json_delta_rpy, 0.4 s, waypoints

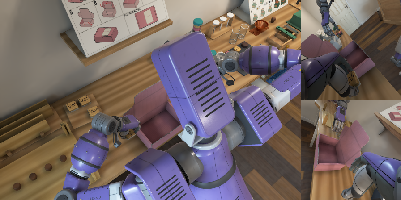R 338 -283 178, 10 -5 -99, 64 77 3, 58, tips 15 10 125, 21 83 126, 4 84 125, -12 84 122. L 357 86 121, 10 0 -99, 0 100 0, 43, tips 15 -17 124, 21 -75 125, 4 -75 125, -13 -75 121. Base. Camera -116 359 1121, 46 -37 -81, -61 -79 2

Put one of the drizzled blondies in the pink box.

{"right": {"position": {"x": 0.0, "y": -0.1, "z": 0.0}, "rotation": {"roll": 0.1, "pitch": 0.0, "yaw": 0.0}, "thumb": {"thumb_x": 0.0, "thumb_y": 0.8, "thumb_z": 0.0}, "index": {"index_x": 0.0, "index_y": -0.2, "index_z": 0.0}, "middle": {"middle_x": -0.3, "middle_y": -0.1, "middle_z": 0.0}, "ring": {"ring_x": 0.0, "ring_y": 0.2, "ring_z": -0.1}}, "left": {"position": {"x": 10.3, "y": -165.8, "z": -19.9}, "rotation": {"roll": -0.5, "pitch": 0.1, "yaw": 0.0}, "grip": 0.29, "thumb": {"thumb_x": -0.1, "thumb_y": -5.2, "thumb_z": -0.7}, "index": {"index_x": -0.1, "index_y": 2.7, "index_z": 0.3}, "middle": {"middle_x": 0.0, "middle_y": 1.6, "middle_z": -0.3}, "ring": {"ring_x": 0.1, "ring_y": 0.7, "ring_z": -0.1}}, "base": {"forward": 0.0, "left": 0.1, "turn_left": 0.0}}
